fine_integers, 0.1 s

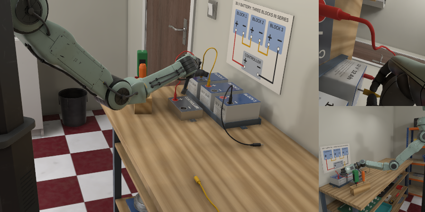R 875 -313 979, 75 -54 -38, 60 79 8, 0, tips 22 43 128, 25 66 130, 8 54 75, -14 52 68. Base. Camera -733 -627 1530, 87 27 -40, 32 -95 4
87546,-31328,97942,6798,18538,-3489,0,2189,4263,12828,2525,6559,12996,846,5399,7530,-1359,5196,6773,0,0,0

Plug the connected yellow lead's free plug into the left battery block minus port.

87740,-31401,97624,6807,18554,-3479,9,2499,6369,11567,2891,4619,11720,846,5359,7602,-1358,5204,6775,-1,0,0
